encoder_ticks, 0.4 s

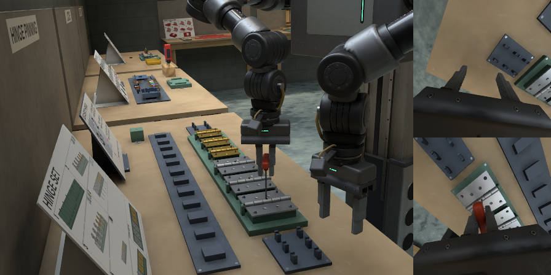R joints 91 -13 -119 88 -61 2 -36, 432 57 115, 0 -1 -100, 73 -68 1, 15. L joints 92 40 -124 107 -58 -7 -26, 465 306 104, 0 0 -100, -1 -100 0, 66. Torso joints 923. Base. Camera 1050 781 514, -51 -80 -31, -83 55 -6
3085,1900,694,3045,1352,2073,1639,15,3098,2500,635,3267,1388,1965,1757,66,923,0,0,2048

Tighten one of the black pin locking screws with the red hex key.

3033,1923,773,3026,1270,2025,2144,0,3100,2501,635,3269,1386,1966,1758,66,921,0,0,2048
